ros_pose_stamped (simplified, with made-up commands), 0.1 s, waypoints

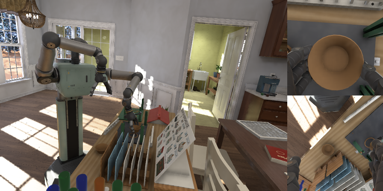R 408 52 385, 0 0 -100, 0 100 0, 126, tips 0 -75 145, 23 74 147, 0 74 147, -23 74 147. L 532 304 79, 27 22 -94, 64 -77 1, 76, tips 0 50 145, 23 -45 146, 0 -44 147, -23 -34 146. Base. Camera 1441 -510 709, -69 67 -27, 68 73 9
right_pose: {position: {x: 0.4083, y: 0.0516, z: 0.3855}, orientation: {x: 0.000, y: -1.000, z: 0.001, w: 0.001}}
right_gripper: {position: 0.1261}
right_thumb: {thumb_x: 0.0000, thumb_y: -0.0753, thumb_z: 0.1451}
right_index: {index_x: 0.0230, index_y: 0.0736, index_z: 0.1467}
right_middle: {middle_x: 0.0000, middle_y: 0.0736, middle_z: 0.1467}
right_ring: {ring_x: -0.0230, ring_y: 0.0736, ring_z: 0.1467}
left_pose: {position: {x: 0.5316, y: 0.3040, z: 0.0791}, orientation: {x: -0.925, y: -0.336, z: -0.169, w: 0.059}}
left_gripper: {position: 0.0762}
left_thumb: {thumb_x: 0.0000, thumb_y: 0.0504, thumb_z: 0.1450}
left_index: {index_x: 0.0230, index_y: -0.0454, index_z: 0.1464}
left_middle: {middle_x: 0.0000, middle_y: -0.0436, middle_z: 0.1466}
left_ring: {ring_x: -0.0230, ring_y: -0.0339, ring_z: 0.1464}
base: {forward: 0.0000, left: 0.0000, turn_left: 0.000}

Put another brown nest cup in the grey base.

right_pose: {position: {x: 0.4080, y: 0.0519, z: 0.3858}, orientation: {x: -0.001, y: -1.000, z: 0.001, w: 0.000}}
left_pose: {position: {x: 0.5308, y: 0.2884, z: 0.0611}, orientation: {x: -0.924, y: -0.338, z: -0.168, w: 0.058}}
left_gripper: {position: 0.0623}
left_thumb: {thumb_x: 0.0000, thumb_y: 0.0373, thumb_z: 0.1452}
left_index: {index_x: 0.0230, index_y: -0.0344, index_z: 0.1467}
left_middle: {middle_x: 0.0000, middle_y: -0.0323, middle_z: 0.1463}
left_ring: {ring_x: -0.0230, ring_y: -0.0326, ring_z: 0.1463}
base: {forward: 0.0000, left: 0.0008, turn_left: -0.001}
